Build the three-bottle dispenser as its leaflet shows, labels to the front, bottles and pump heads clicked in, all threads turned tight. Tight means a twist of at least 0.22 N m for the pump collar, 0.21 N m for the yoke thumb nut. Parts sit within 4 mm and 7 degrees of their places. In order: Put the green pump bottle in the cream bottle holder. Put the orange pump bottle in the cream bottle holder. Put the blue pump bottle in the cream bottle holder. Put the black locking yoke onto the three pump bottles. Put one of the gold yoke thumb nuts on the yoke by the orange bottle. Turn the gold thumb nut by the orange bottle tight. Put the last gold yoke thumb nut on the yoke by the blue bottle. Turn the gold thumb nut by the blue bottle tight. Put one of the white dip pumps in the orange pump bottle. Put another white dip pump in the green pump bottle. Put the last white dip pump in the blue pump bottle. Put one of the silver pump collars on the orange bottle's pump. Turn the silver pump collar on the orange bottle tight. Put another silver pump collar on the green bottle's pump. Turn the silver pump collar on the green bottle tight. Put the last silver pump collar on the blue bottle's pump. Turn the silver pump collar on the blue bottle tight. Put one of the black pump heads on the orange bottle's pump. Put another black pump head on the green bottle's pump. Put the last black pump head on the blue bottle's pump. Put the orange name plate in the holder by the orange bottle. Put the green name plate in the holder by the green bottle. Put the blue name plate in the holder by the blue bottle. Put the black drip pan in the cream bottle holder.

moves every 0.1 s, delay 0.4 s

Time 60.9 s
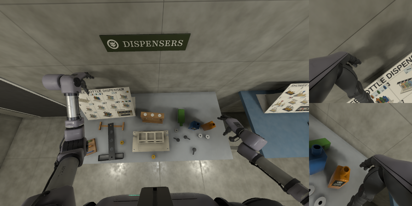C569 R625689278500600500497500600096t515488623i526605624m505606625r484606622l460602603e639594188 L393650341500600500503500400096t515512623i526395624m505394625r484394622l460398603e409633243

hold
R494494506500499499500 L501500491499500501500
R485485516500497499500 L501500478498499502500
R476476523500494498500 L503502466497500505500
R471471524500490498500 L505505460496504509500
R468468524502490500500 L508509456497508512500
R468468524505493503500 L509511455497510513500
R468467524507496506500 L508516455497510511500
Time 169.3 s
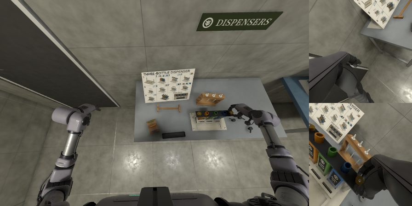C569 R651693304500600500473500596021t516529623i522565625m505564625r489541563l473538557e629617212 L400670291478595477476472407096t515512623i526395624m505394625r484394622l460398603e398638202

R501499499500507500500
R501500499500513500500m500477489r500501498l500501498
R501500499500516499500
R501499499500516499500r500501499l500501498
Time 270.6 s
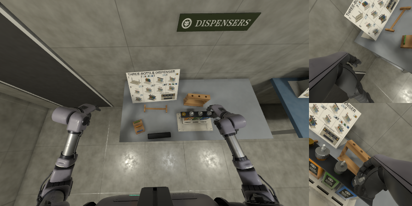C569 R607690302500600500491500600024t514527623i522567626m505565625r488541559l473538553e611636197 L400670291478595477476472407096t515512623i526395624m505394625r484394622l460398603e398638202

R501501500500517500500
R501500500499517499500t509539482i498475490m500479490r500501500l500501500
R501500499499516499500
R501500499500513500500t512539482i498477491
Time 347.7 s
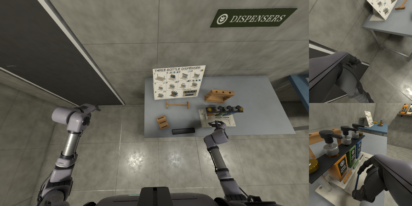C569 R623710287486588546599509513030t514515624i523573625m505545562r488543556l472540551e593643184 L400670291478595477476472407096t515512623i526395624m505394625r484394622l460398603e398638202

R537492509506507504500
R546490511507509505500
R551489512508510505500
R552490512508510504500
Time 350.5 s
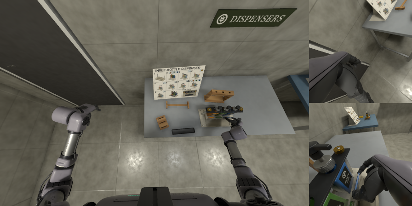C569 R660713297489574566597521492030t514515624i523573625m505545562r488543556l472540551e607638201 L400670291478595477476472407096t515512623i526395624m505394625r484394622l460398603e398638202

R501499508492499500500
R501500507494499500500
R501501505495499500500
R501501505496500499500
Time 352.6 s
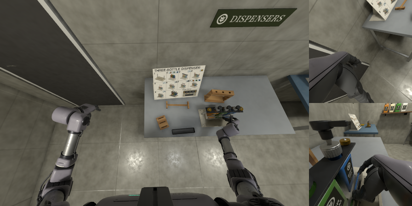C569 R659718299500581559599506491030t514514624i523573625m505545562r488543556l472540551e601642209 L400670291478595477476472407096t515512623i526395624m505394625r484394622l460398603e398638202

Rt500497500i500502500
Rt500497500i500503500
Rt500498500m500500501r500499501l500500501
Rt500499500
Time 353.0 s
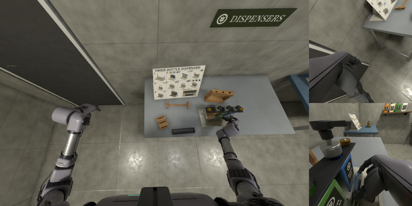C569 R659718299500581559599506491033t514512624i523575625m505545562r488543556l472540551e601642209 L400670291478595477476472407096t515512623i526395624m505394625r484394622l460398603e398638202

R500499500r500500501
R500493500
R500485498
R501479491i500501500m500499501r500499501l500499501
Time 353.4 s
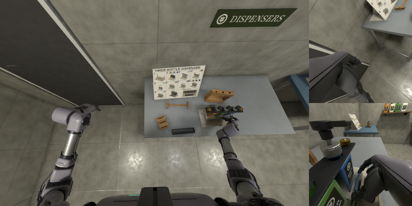C569 R659718299500581559599506491036t514511624i523578625m505545563r488543556l472540551e601642209 L400670291478595477476472407096t515512623i526395624m505394625r484394622l460398603e398638202

R501477484t500502500m500499505r500498504l500498504
R500480482t501502500i500501500m500498507r500499505l501498505
R500484486t501502500i500501500m500499507r500499506l500499505
R500491492m500500506r500499505l500500504
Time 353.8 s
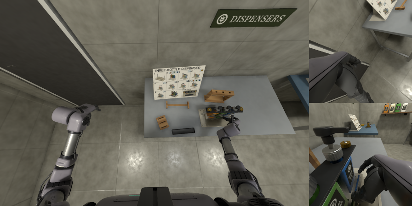C569 R659716299500581559599506491036t514510624i523578625m505545563r488543557l472540552e602642206 L400670291478595477476472407096t515512623i526395624m505394625r484394622l460398603e398638202

Rr500499504
Rl500500501
Rm500500501
R500500500
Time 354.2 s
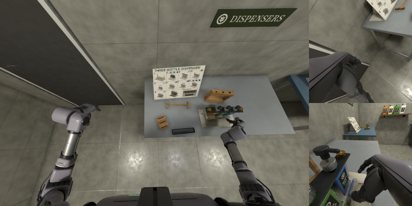C569 R659707292500581559599506491034t515512624i523579625m505543570r489541562l473538557e609636195 L400670291479595477476472407096t515512623i526395624m505394625r484394622l460398603e398638202

hold
Ri500501500
Rt500496501i501507501m500500508
Rt500488501i501515501m500506527
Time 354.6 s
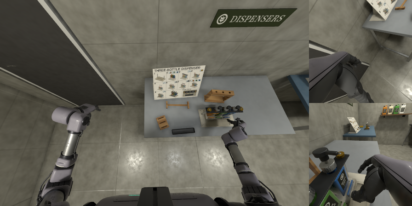C569 R660706292500581559599506491034t515512624i523579625m505544574r489540566l473538559e610636194 L400670291478595477476472407096t515512623i526395624m505394625r484394622l460398603e398638202

Rt500480500i502521500m500532546
Rt500480498i502519498m500554541
Rm500553523
Rm500534505
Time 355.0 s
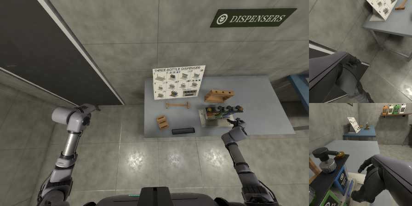C569 R659706292500581559599506491035t515512624i523580625m505543574r489540566l473538559e610636194 L400670291478595477476472407096t515512623i526395624m505394625r484394622l460398603e398638202

Rm500515499
hold
R496500499499498500500t500502501i500497501m500498500
R486502497497491500500t500506501i499494501m500493500
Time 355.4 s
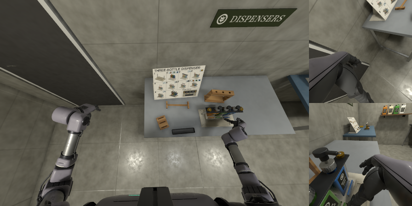C569 R660706292500581559599506491094t515489624i526605625m505591626r489540566l473538559e610636194 L400670291478595477476472407096t515512623i526395624m505394625r484394622l460398603e398638202

R472504493495483499500t500509501i499491501m500489500
R459505490492475498500t500511501i499490500m500489500
R449506488490469498500t500511501i499490500m500489500
R447506488490467497500i499490500m500489500
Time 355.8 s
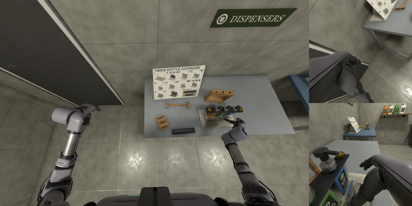C569 R659706292500581558600506492096t515488623i526605625m505605625r489540566l473538559e610636194 L400670291478595477476472407096t515512623i526395624m505394625r484394622l460398603e398638202

R445506488491467495500i499490500m500489500
R444507488492467494500t500501498i499490500m500489500
R443507489492466493500t500505499i499489500m500489500
R443507488492466492500t500508500i499489500m500489500
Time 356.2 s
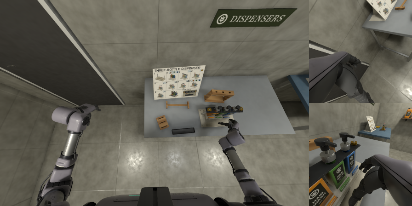C569 R642708287484587546597504526077t515500626i525592626m505592625r489540566l473538559e609634185 L400670291478595477476472407096t515512623i526395624m505394625r484394622l460398603e398638202

R442506488494466492500t500510500i499489500m500489500
R442507487495467491500t500511500i499489500m500489500
R441507487496466490500t500511500i499494500m500495500
R440507487497466490500t500511500i499494500m500496500
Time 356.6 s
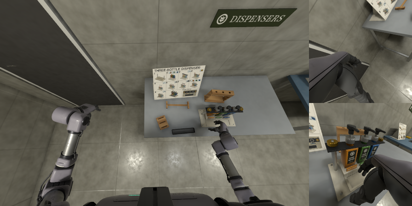C569 R618711281475594524574502568058t515505625i523580626m505578625r489540566l473538559e602636178 L400670291478595477476472407096t515512623i526395624m505394625r484394622l460398603e398638202

R443507487499467490500t500511500
R443507486500468490500t500501499i500497499
R450507488500472492500t501507498i500496498m500496498r500500499
R463505492501479495500t500503500i500501500m500499500r500500501
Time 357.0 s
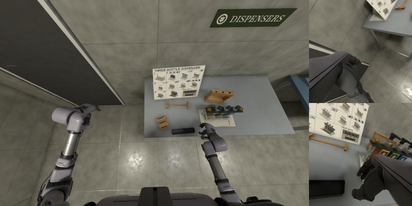C569 R593714275483598505533501595033t515518625i522566626m505565626r489540566l473538559e588641173 L400670291478595477476472407096t515512623i526395624m505394625r484394622l460398603e398638202

R477503495501486497500m500501500
R489501497t500500501m500502501r500500501
Rt500506498i500496499m500497499r500500499
Rt500502500i500499500m500501500r500500499
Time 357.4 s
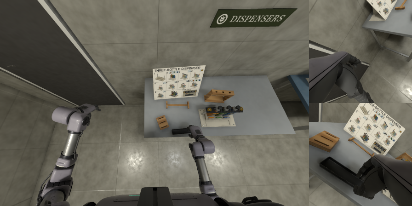C569 R570717269497600500488500599022t515526624i522562625m505563625r489540566l473538559e567644169 L400670291478595477476472407096t515512623i526395624m505394625r484394622l460398603e398638202

R500500500500500500500m500501500
Rt500498501
Ri500501500r500500501
Ri500501500
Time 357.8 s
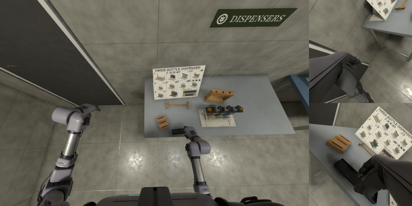C569 R564718268500600500475500597018t515530624i522563625m505563625r489540566l473538559e562644169 L400670291478595477476472407096t515512623i526395624m505394625r484394622l460398603e398638202

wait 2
R500508500
R500516500
R500519500
R500515500t500502500i500498500m500499500
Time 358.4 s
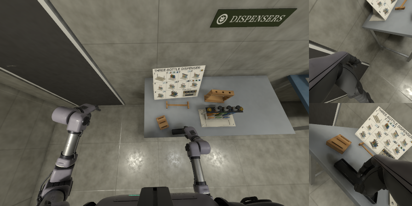C569 R564718268500600500475500597018t515530624i522563625m505564625r489540566l473538559e562644169 L400670291478595477476472407096t515512623i526395624m505394625r484394622l460398603e398638202

R500509500t500505500i500495500m500495500
R500503501
Rt500505500i500495500m500495500
Rt500504500i499495500m500495500
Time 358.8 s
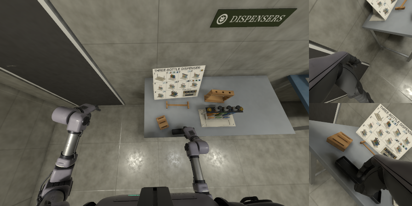C569 R564723268500600500475500597018t515530624i522563625m505564625r489540566l473538559e562645171 L400670291478595477476472407096t515512623i526395624m505394625r484394622l460398603e398638202

Rt500501500i499494500m500495500
Rt500499500i499494500m500495500
Ri499494499m500495500
Rt501512496i500494497m500497498r500500498
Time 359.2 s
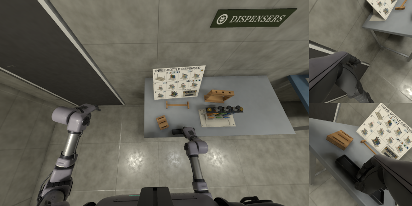C569 R564725269499600501476499597009t515535624i521559625m505559625r489540566l473538559e561646172 L400670291478595477476472407096t515512623i526395624m505394625r484394622l460398603e398638202

Rt502524491i499489495m500492495r500500497l500500497
R500500498t503530487i499487493m500490493
R501491499i499486494r500500497
R506482501t503526488r500500497l500500498
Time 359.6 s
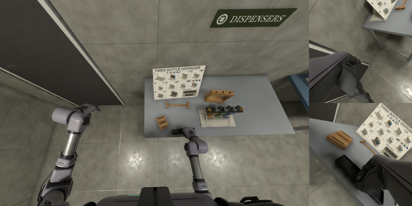C569 R564725269499600501476499597005t515534625i521555626m505553625r489540566l473538559e561646172 L400670291478595477476472407096t515512623i526395624m505394625r484394622l460398603e398638202

R524482505499500500500m500490494l500500498
R543488509499501500500t503525489i499485493r500500497l500500498
R555493512
R557497513500501501500r500501497l500501498
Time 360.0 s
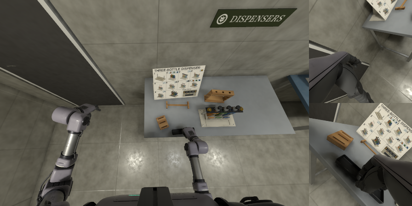C569 R564724268500600501476499597000t515540624i521553625m505551624r489540563l473538556e562645171 L400670291478595477476472407096t515512623i526395624m505394625r484394622l460398603e398638202

R558499513499501501500
R556499513
R556499513500502501500r500501498l500501498
R558499512
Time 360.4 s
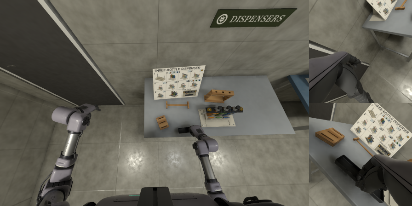C569 R580718271500600500476500597000t515540624i521553625m505551624r489540560l473538554e580643172 L400670291479595477476472407096t515512623i526395624m505394625r484394622l460398603e398638202

R557498512500501500500
R556499512499501500500
R554499512
R552499511500501500500
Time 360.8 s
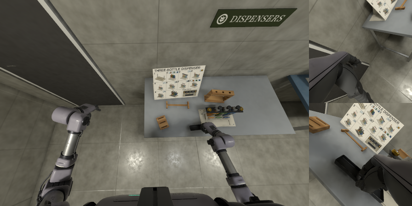C569 R604718277498600499478501598000t515540624i521553625m505551624r488541557l473539552e604636181 L400670291478595477476472407096t515512623i526395624m505394625r484394622l460398603e398638202

R539499509500501500500
R526499506
R512500503500501500500
hold
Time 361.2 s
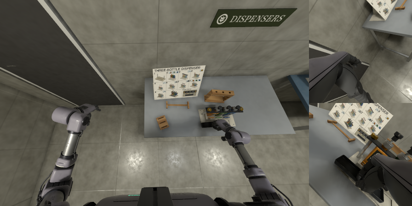C569 R629718282497600498479501598000t515540624i521553625m505551624r488542556l472540551e618628192 L400670291478595477476472407096t515512623i526395624m505394625r484394622l460398603e398638202

hold
hold
hold
hold
